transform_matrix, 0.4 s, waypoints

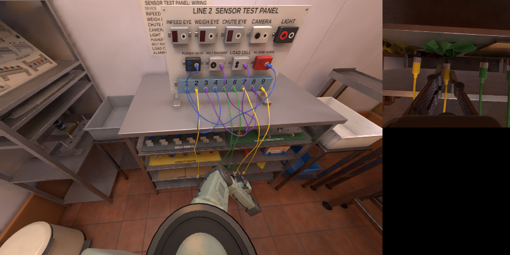R 710 -237 412, 93 23 -29, -26 96 -5, 13. Base. Head 10 45. Camera 236 14 1314, 70 12 -71, 17 -99 0
matrix: -0.272 -0.260 0.926 0.710 -0.123 0.964 0.235 -0.237 -0.954 -0.050 -0.295 0.412; gripper: 0.013
base: 0.000 0.000 0.000
head: 0.173 0.785

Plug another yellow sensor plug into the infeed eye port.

matrix: -0.389 -0.388 0.836 0.659 -0.465 0.866 0.186 -0.232 -0.796 -0.316 -0.517 0.461; gripper: 0.000
head: 0.172 0.784
